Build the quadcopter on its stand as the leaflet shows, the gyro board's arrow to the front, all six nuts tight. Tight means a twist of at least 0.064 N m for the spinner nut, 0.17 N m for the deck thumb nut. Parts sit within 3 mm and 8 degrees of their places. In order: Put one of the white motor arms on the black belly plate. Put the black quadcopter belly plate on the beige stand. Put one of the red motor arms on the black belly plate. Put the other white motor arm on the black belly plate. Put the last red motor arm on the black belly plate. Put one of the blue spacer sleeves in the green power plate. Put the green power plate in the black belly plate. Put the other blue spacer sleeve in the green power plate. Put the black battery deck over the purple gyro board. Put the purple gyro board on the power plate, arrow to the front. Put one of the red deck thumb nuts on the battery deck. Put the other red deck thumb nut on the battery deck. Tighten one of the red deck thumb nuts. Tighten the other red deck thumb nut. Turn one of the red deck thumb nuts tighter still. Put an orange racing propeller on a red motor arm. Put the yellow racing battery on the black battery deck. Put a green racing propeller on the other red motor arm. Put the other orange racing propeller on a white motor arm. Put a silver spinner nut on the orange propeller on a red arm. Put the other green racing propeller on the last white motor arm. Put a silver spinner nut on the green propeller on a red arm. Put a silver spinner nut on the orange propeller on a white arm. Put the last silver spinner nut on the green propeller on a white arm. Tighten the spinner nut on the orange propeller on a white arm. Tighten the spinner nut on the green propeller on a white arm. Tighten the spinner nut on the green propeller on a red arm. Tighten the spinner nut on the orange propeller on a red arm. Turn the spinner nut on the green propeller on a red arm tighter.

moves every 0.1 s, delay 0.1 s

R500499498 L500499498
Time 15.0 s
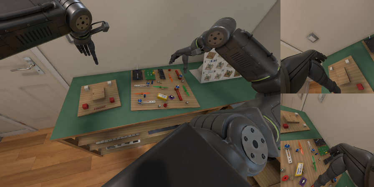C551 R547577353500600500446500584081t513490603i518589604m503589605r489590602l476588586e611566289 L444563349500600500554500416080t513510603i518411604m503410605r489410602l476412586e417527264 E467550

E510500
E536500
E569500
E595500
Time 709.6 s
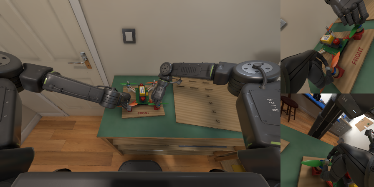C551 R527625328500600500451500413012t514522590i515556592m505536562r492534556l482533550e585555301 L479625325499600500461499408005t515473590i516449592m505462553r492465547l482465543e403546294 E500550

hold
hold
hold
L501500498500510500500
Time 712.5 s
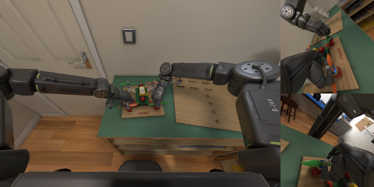C551 R527625328500600500451500413012t514522590i515556592m505536562r492534556l482533550e585555301 L479626325500600500409500458010t516477590i516445592m505462553r492465547l482465543e397549290 E500550

Li499497500m500502506r500501505l500502505
Lt499500501i499500500m500501506r500501504l500501503
Lm500500505
Lr500500502l501500501
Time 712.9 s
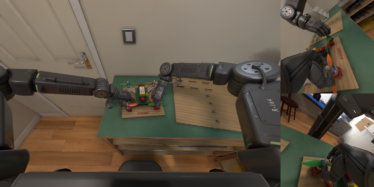C551 R527625328500600500451500413012t514522590i515556592m505536562r492534556l482533550e584555302 L479625325500600500409500458012t515478591i514443592m505464560r492466552l482467547e396549290 E500550

hold
L501499498r500500502l500500501
Lr500500502l500500501
Ll500500501
Lr500500502l500500501
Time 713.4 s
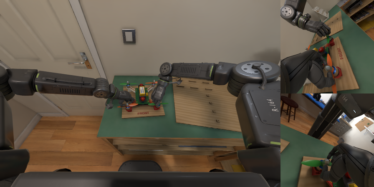C551 R527625328500600500451500413012t514522590i515556592m505536562r492534556l482533550e584555302 L479625325500600500409500458012t515478591i514443592m505464562r492466555l482467549e396549290 E500550

Ll500500501
Ll500500501
L501500499500495501500
L501500498500488501500
L502500498500483500500
L501499498501482500500
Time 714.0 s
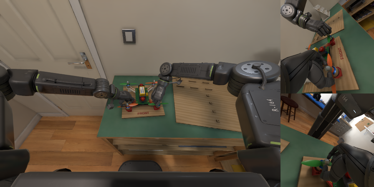C551 R527625328500600500451500413012t514522590i515556592m505536562r492534556l482533550e584555301 L480626325499600499413499451012t515478591i514443592m505464562r492466556l482467549e396550290 E500550

L501499499501485500500
L500499499
hold
hold
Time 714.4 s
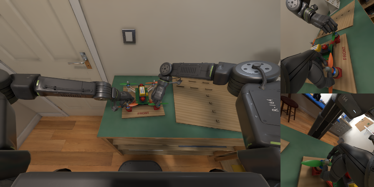C551 R527625328500600500451500413012t514522590i515556592m505536562r492534556l482533550e585555302 L480625325500600500422500437012t515478591i514443592m505464562r492466556l482467549e395553290 E500550

Lt500495500i501505500
hold
Li501505500
Lt499502499i500505500
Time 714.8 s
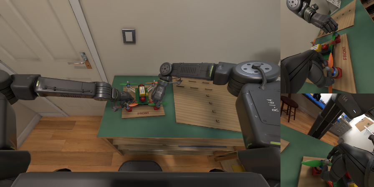C551 R527625328500600500451500413012t514522590i515556592m505536562r492534556l482533550e584555302 L480625325499600500422500437007t515475591i515447592m505464562r492466556l482467549e395553290 E500550

Lt500502499i500501499
Lt501495497i501506497m500500499r500500499
Lt501488495i502511493m500500497r500500497l501500498
Lt502484492i503514491
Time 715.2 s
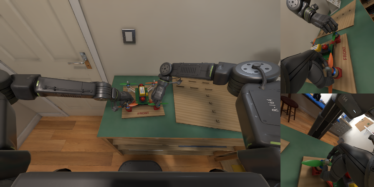C551 R527625328500600500451500413012t514522590i515556592m505536562r492534556l482533550e584555301 L480625325499600500422500437005t515475590i515450591m506464561r492466555l482467549e395553290 E500550

L500499499500504500500i503514491m500500497
L500500499500511500500t501488495i502512494m500500497r500500498l500500498
L500500499500518500500t500493498i501508497r500500498
L500500499500522500500t500493497i502509496m500500497r500500498l500500498e503491502
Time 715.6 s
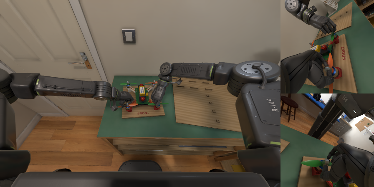C551 R527625328500600500451500413012t514522590i515556592m505536562r492534556l482533550e584555302 L480625325499600500416499446005t515474590i515449592m506464557r492466552l482467546e396551290 E500550

L500500499500519500500t500491496i502511495r500500498l500499498
Lt500490495i503512493m500500498r500500498
Lt500488494i503514492m500499498r500500498l500499498
Lt500486493i502515490r500499498
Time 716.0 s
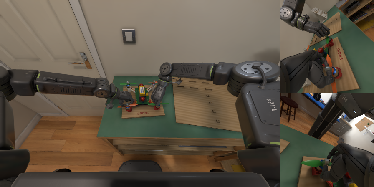C551 R527625328500600500451500413012t514522590i515556592m505536562r492534556l482533550e584556301 L480625325499600500408499461004t515474590i519450592m506463554r492466550l482466544e396549290 E500550

Lt500488494i498512492
Lt502486494i502514491m500499499l500499499
Lt502488494i501513492r499499499
Lt501494497i497507496r500500499
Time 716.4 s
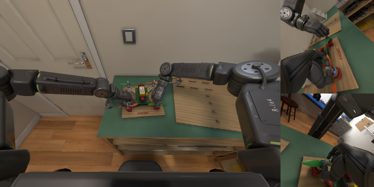C551 R527625328500600500451500413012t514522590i515556592m505536562r492534556l482533550e584556302 L480625325499600500408499461005t515474590i515450592m506462553r492465548l482465543e396549291 E500550

Lt501500500i501500500m500501501r500500501l500501501
L500500500500499500500t500501500i503499500r500501501
L500500500500498499500t499502500i501498500
Lt499503500i500497500
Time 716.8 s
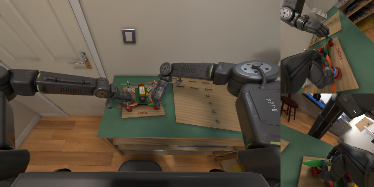C551 R527625328500600500451500413012t514522590i515556592m505536562r492534556l482533550e584556302 L480625325500600500408500460007t515475590i518449592m506463554r492466549l482466544e396550290 E500550

L501499499t499503500i500497500
Lt499504500i500497500
Lt500501500i499496500m500500503r500500502l500500501
Li498497500m500500505l501501503
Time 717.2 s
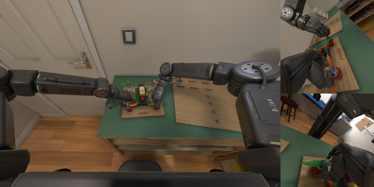C551 R527625328500600500451500413012t514522590i515556592m505536562r492534556l482533550e584556301 L480625325500600500409500459012t514479590i518445592m506463554r492466549l482466544e396550290 E500550

Li497498500m500500505r500499504l500501502
L499500499500496501500m500500505r500500503
L498500499500488501500m500500504r500500503l500500501
L499500498500480500500
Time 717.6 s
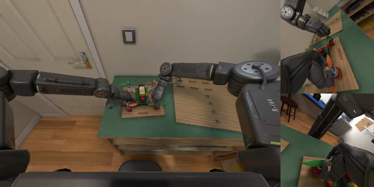C551 R527625328500600500451500413012t514522590i515556592m505536562r492534556l482533550e584555301 L479625325499600500411499455012t514478590i515443592m506463561r492466553l482467546e396550290 E500550

L499500498500474500500r500500502l501500501
L500500499501467500500l500500501
L500499499501458500500l500500501
L500499499501450500500r500500501l500500501e513520511
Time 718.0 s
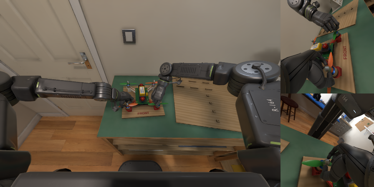C551 R527625328500600500451500413012t514522590i515556592m505536562r492534556l482533550e585555302 L479626325499600499439499420012t515478590i515443592m506463562r492466555l482467548e395557290 E500550

L500498499501447500500l500500501
L501498499501455500500l500500501e524508519
L501499499501473500500l500500501
hold
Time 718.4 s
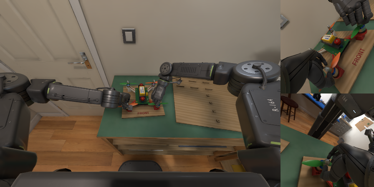C551 R527625328500600500451500413012t514522590i515556592m505536562r492534556l482533550e584555301 L479625325500600499481500402012t515478590i515443592m506463562r492466556l482467549e401560295 E500550

Ll501500501
Lt500495500i500505500
hold
Li501505500
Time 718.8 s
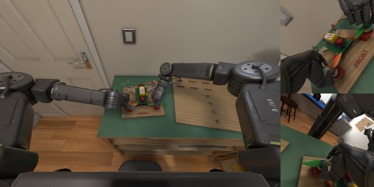C551 R527625328500600500451500413012t514522590i515556592m505536562r492534556l482533550e584556302 L479626325500600500483500401007t515475590i515447592m506463562r492466556l482467550e402561295 E500550

Li501505500
Lt500501500i500502499
Lt501496497i501506496m500500499r500500498l500500499
Lt501491495i502510493m500500497l500500498
L500499498t501489495i502511493r500500497
L500499498500504500500t501489496i502513494m500500497l500500498
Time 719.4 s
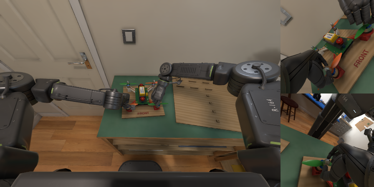C551 R527625328500600500451500413012t514522590i515556592m505536562r492534556l482533550e584556301 L479626325500600500483500401005t515474589i515449591m506463560r492466554l482467548e402561295 E500550

L501499498500513500500m500500497r500500498l501500498
L501499499500520500500i503513493r500500498e489492493
L500499499500524500500t501489495m500500497r500500498l500500498
L500499499501521500500
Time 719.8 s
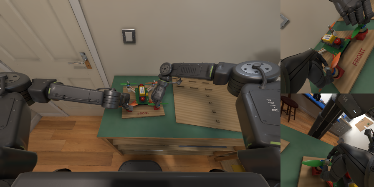C551 R527625328500600500451500413012t514522590i515556592m505536562r492534556l482533550e585555301 L479625325499600500468499405004t515473590i515449592m506463557r492466552l483467546e399558293 E500550

Lm500500498r500500498l500500498
Lm500500498r500500498
hold
Lm500499498r500499498l500499499
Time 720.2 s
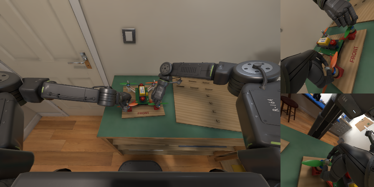C551 R527625328500600500451500413012t514522590i515556592m505536562r492534556l482533550e585555301 L479625325499600500454500411004t516473590i515449592m506463554r492466549l482467544e397557291 E500550

hold
L501499498500504500500
L501499499500511500500
L501499499500516500500r499499499l500499499
L501499499500519500500
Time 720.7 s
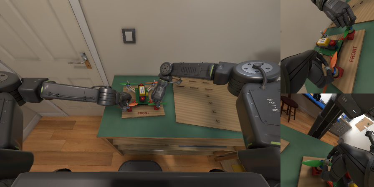C551 R527625328500600500451500413012t514522590i515556592m505536562r492534556l482533550e585555301 L479625325499600500448500415005t516473590i515449592m506462553r492465548l482466543e396557291 E500550

L501499499500516499500
L501499499500510499500
hold
hold
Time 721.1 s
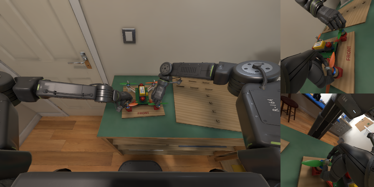C551 R527625328500600500451500413012t514522590i515556592m505536562r492534556l482533550e585555301 L479625325500600500434500425005t516473590i515449592m506462553r491464547l482465542e395555290 E500550

hold
L500500499500507500500e502492501
L500500499500513501500
L500500499500512501500
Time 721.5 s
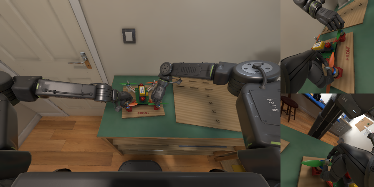C551 R527625328500600500451500413012t514522590i515556592m505536562r492534556l482533550e585555302 L479625325500600500428500431005t516473590i515449592m506462553r491464547l482465542e395553290 E500550

hold
hold
hold
hold
L501500499500507500500
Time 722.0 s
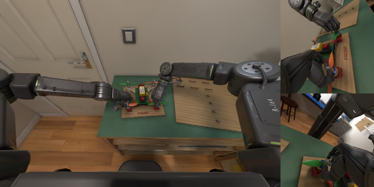C551 R527625328500600500451500413012t514522590i515556592m505536562r492534556l482533550e584555302 L479625325499600500425499433005t517473590i515449592m506462553r491464547l482465542e395552290 E500550

L501500499500513500500
L501500499501512499500
hold
Lt497489495r500499500
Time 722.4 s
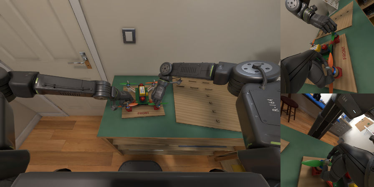C551 R527625328500600500451500413012t514522590i515556592m505536562r492534556l482533550e585555302 L479625325500600500418500443005t517473590i515449592m506462553r491464547l482465542e396550290 E500550

L500500499500501500500
hold
hold
hold
